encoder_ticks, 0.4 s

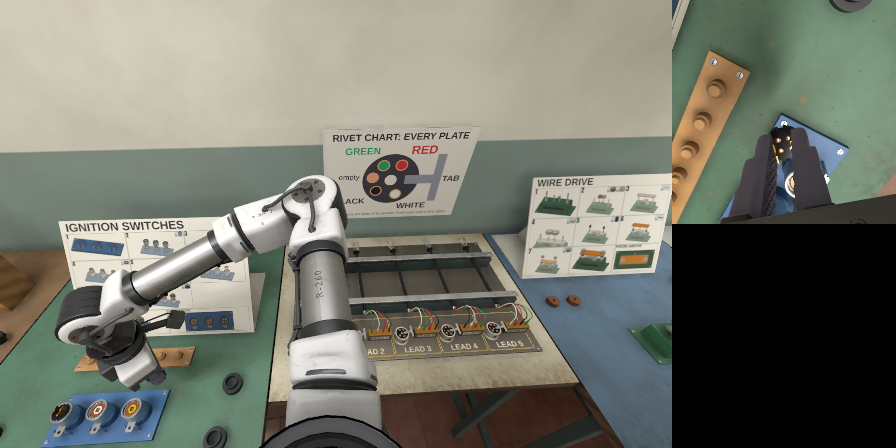R joints 4 98 -102 120 -89 76 -17, 482 343 91, 0 0 -100, -74 -67 0, 13. Torso joints 678. Base. Camera 254 -4 677, 75 -4 -66, -5 -100 0
2089,3165,891,3411,1038,2910,1853,13,678,0,0,2048

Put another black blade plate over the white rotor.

1951,3144,898,3297,1048,2925,1512,8,678,0,0,2048
